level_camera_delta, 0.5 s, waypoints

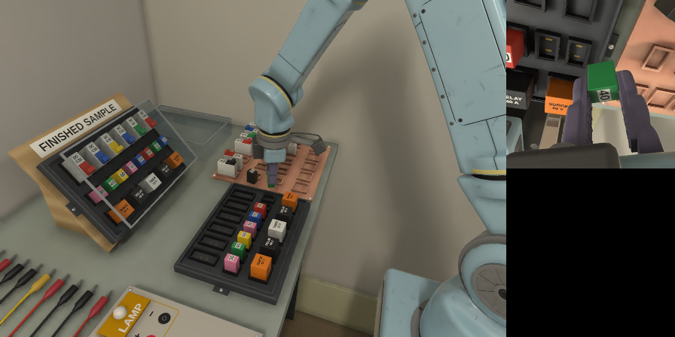R 47 428 586, 1 100 0, -11 0 99, 20. Base. Camera 1351, 1 57 82, 100 -1 0

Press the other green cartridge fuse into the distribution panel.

R498496473500418499490
